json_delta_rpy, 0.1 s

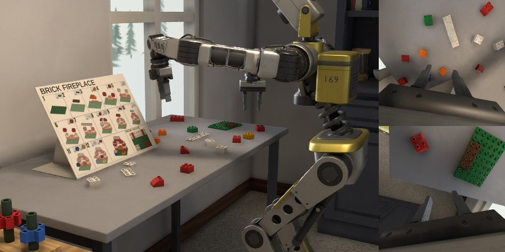R 359 -298 75, -1 3 -100, 89 45 0, 50. L 543 131 168, -9 -11 -99, -78 63 0, 50. Base. Camera -439 1731 479, 47 -86 -22, -88 -48 0

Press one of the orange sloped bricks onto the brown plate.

{"right": {"position": {"x": -4.3, "y": -13.0, "z": -1.3}, "rotation": {"roll": -0.1, "pitch": -0.3, "yaw": 2.3}}, "left": {"position": {"x": 5.0, "y": -6.0, "z": -6.6}, "rotation": {"roll": -1.2, "pitch": 0.7, "yaw": 8.5}}}
